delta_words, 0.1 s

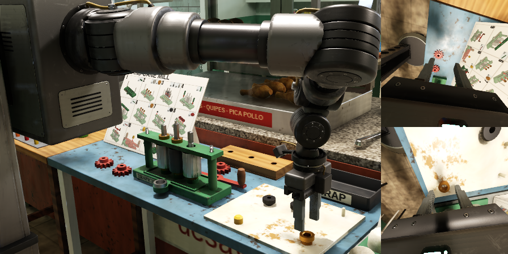R 226 491 874, 0 100 0, 70 0 72, 50. L -346 316 1467, 0 100 0, 69 0 72, 48. Base. Camera 557, -1 30 95, 100 5 0

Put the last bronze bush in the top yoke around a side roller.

R down 14 near 1 L right 0 B500500500
